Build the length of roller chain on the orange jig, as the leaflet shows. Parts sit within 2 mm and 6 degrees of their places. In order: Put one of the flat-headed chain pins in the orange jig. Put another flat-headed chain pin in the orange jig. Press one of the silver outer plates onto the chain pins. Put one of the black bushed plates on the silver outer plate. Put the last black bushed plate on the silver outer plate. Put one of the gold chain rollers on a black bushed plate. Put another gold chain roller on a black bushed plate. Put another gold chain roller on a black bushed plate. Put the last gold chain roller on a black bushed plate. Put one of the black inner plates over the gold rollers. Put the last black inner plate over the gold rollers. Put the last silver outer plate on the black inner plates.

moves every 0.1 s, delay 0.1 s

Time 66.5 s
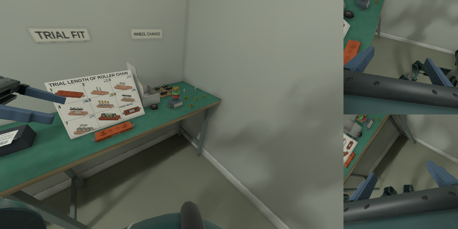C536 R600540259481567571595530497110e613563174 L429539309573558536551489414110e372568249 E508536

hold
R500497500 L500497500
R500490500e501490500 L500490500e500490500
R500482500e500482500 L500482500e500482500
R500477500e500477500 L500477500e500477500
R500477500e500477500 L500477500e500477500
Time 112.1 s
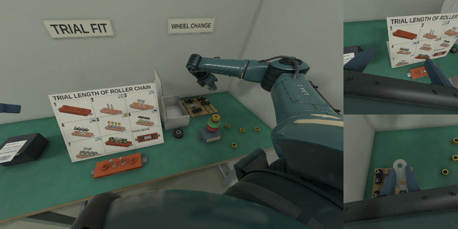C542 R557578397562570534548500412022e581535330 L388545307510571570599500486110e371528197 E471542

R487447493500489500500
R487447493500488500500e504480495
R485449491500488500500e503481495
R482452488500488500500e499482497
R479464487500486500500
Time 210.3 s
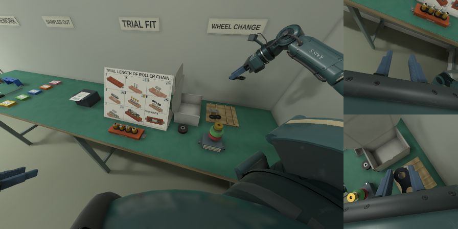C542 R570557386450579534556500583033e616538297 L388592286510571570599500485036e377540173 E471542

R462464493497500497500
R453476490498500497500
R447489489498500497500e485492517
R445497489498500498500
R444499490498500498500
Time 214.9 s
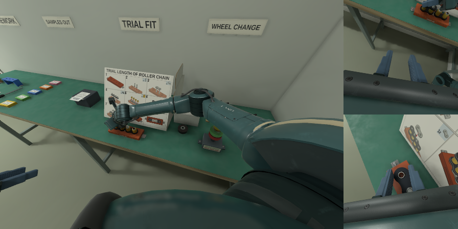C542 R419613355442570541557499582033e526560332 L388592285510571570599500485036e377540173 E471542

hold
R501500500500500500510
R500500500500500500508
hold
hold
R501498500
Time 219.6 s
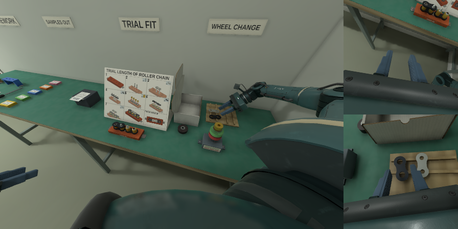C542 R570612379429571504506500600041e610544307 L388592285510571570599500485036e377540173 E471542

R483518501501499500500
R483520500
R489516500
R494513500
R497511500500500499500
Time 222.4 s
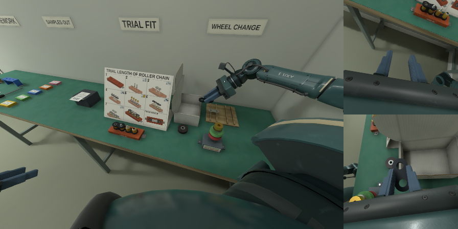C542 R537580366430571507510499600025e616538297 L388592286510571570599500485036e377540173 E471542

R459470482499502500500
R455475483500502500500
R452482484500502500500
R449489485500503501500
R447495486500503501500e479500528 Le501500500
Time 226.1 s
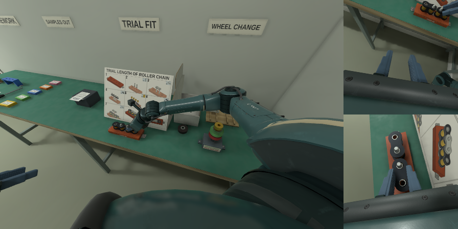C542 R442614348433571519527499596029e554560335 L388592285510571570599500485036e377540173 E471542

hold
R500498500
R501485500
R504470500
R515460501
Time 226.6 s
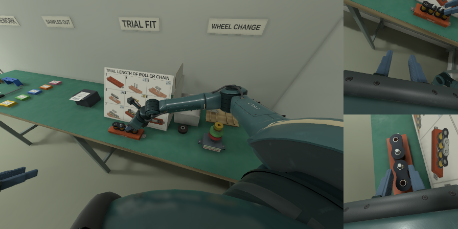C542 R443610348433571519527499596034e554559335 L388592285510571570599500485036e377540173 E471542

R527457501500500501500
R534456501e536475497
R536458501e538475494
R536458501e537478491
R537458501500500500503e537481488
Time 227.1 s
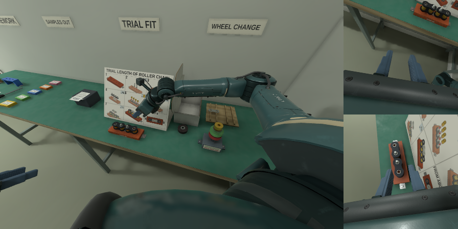C542 R458587349432571519527499596034e570547334 L388592286510571570599500485036e377540173 E471542

R539459502e536481486
R541462503
R544469506499499500500
R548476510
R552486514
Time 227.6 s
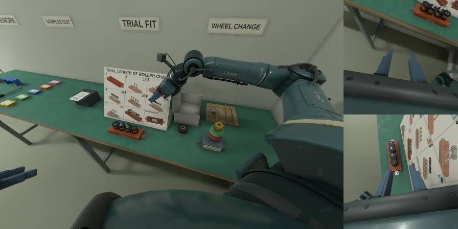C542 R480567351432571519526499596037e589538326 L388591286510571570599500485036e377540173 E471542

R553494516
R554499517
R553500518
R553500518500500501500
R553503518
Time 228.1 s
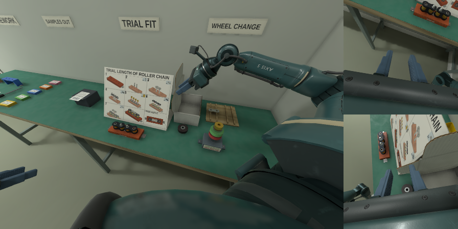C542 R508565361432570519526500597037e607539310 L388591285510571570599500485036e377540173 E471542

R552508519
R550514520
R546522520
R542530521
R539535521
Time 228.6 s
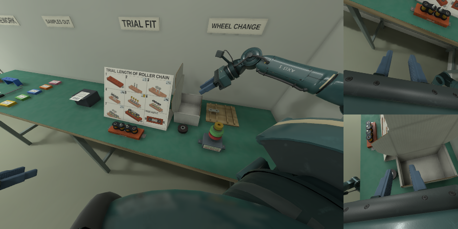C542 R537574372431570518526501597037e615538298 L388591286510571570599500485036e377540173 E471542

R536537521501499500500
R535539520
R535539520
R535539521
R535538521
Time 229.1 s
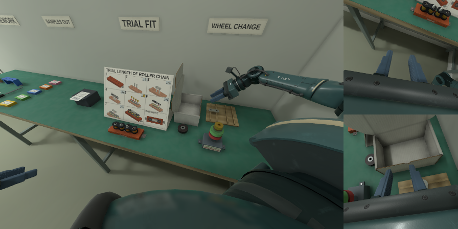C542 R554592383430569518525500597037e614540300 L388591285510571570599500485036e377540173 E471542

R534537520e487507520
R532535518e484508521
R525527515
R518520511
R510510506
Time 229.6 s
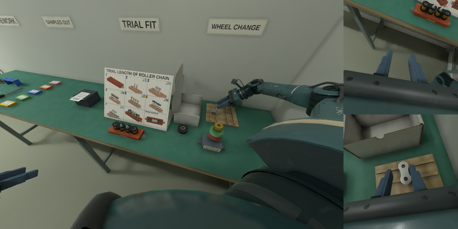C542 R569610392430569518525500597037e607545310 L388592285510571570599500485036e377540173 E471542

hold
hold
hold
R492509501
R485517503500499499500
R484519503
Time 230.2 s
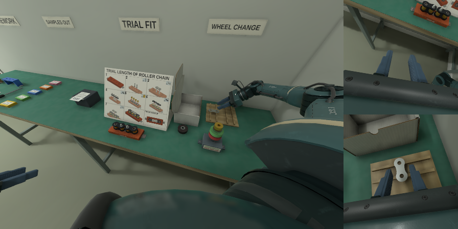C542 R570613393431570518525500597037e604547313 L388592286510571570599500485036e377540173 E471542

R490515502
R495512500
R497510500
R498506500
hold
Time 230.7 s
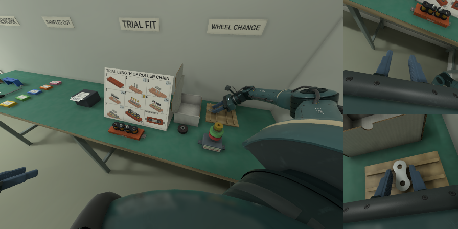C542 R564621394431570518524500597037e601550316 L388592286510571570599500485036e377540173 E471542

hold
R501500500500500500463
hold
hold
hold
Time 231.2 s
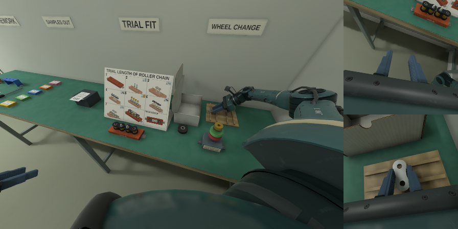C542 R565622394431570518524500597023e601551316 L388592285510571570599500485036e377540173 E471542

hold
hold
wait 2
R500485500
R499469499
R494456496
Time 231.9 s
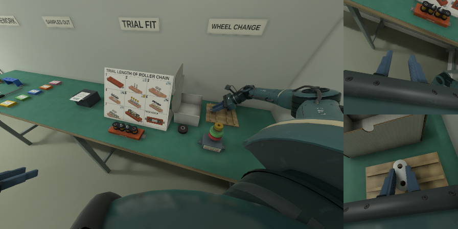C542 R565618394431570518525500597022e602550315 L388592285510571570599500485036e377540173 E471542

R487453490
R477456483
R469463476
R464467473
R462468472
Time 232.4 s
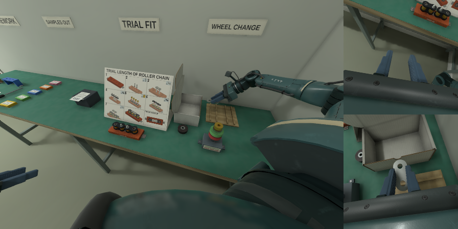C542 R554596385431570518525499597022e611541305 L388592286510571570599500485036e377540173 E471542

R462468471
R462468471
R462469471
R462469472
R462470472
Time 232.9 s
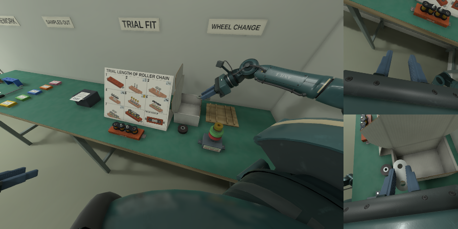C542 R534579370431570518525499597022e616539298 L388592286510571570599500485036e377540173 E471542

R461471472
R457476474
R453481476
R450488478499501501500
R448493481e478498530 Le500500499
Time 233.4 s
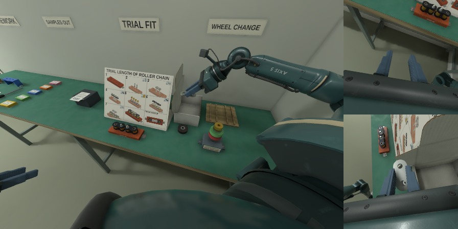C542 R512566356431570518524499597022e613539303 L388592286510571570599500485036e377540173 E471542

R447497482
R446498483500500500500
R446501483
R446501484
R447505486e457496530
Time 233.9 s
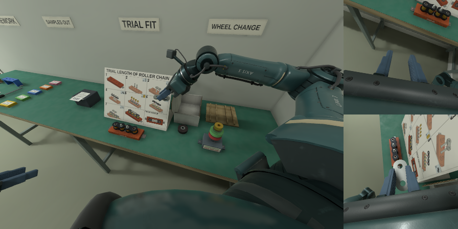C542 R480565345431570518525500597022e592538324 L388592285510571570599500485036e377540173 E471542

R448511490500501500500
R451521497
R454530503
R460537508
R465541511
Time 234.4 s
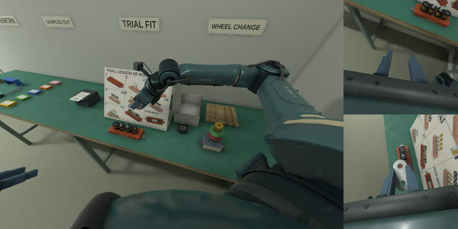C542 R457575343432571518526500597022e573539334 L388592285510571570599500485036e377540173 E471542

R467544513
R467544514500501500500e467520504
R467544514e465519502
R469542513e466519500
R478537510
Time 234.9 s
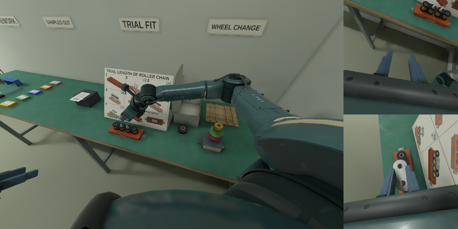C542 R438598349432571518526500597022e553549337 L388592285510571570599500485036e377540173 E471542

R487528507
R495517504
hold
hold
hold
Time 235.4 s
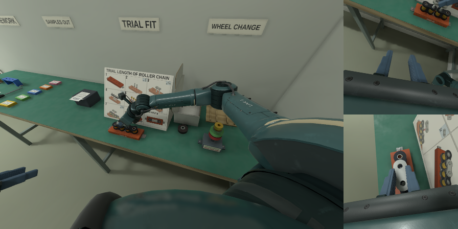C542 R433607351432570519526500596022e545556336 L388592286510571570599500485036e377540173 E471542

hold
hold
R500499502
hold
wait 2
R500505498
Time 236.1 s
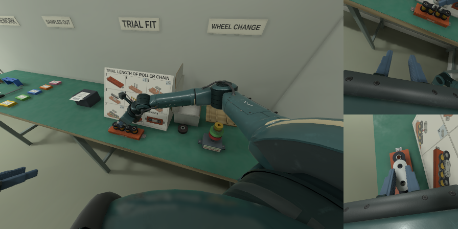C542 R433607352432570519526500596022e545555336 L388592285510571570599500485036e377540173 E471542

R501509497
R501510498
R501508499
R500507500
R500507500
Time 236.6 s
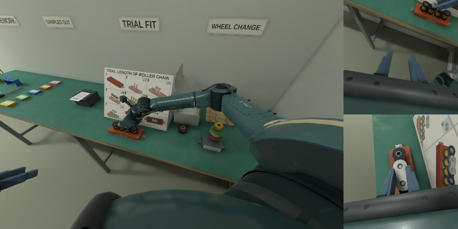C542 R433611351431570519526500596022e545558336 L388592285510571570599500485036e377540173 E471542

hold
hold
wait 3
R500501499
hold
hold
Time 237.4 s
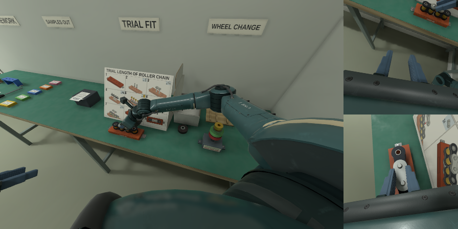C542 R433612351431570519526500596022e545559335 L388592285510571570599500485036e377540173 E471542

R500501499500500499510
R500501499500500499509
hold
hold
hold
hold
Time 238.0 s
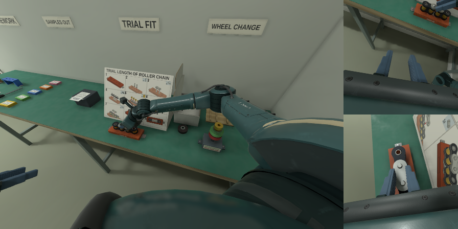C542 R433612351432570519527499596022e545559335 L388592285510571570599500485036e377540173 E471542

hold
R500499501
R501492501
R502480500
R509472497500500501511
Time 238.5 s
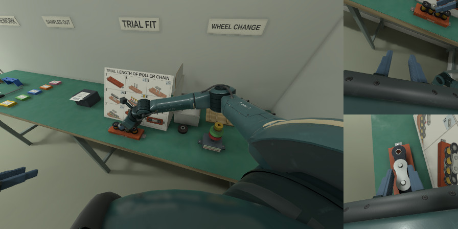C542 R433612350432571519526499596031e545558335 L388592285510571570599500485036e377540173 E471542

R520471494e523483503
R530473491500500500520
R534474490
R532479491500500500509
R525484493
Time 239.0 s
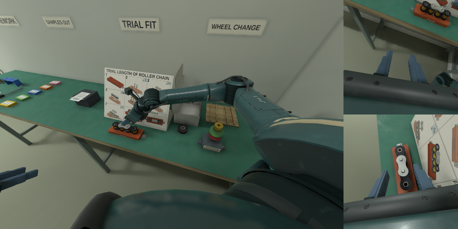C542 R445598347432570519526499596054e558551336 L388592286510571570599500485036e377540173 E471542

R516490495
hold
hold
hold
R500500500
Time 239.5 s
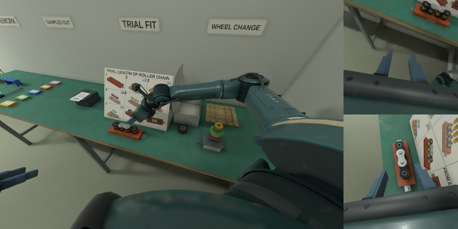C542 R452593345431570519527499596060e566548335 L388592285510571570599500485036e377540173 E471542

hold
hold
hold
hold
hold
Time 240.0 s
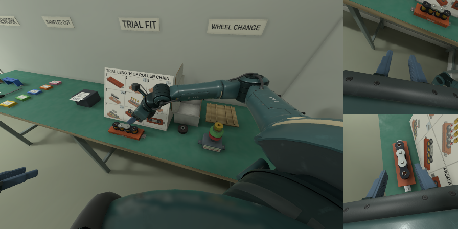C542 R452593345431570519526499596060e566548335 L388592286510571570599500485036e377540173 E471542

hold
hold
hold
hold
hold
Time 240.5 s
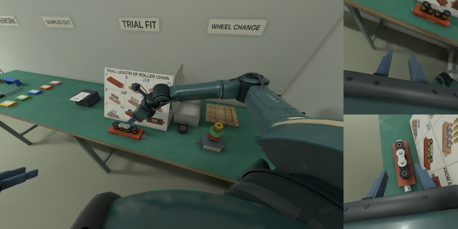C542 R452593345431570519526499596060e566548335 L388592286510571570599500485036e377540173 E471542

done
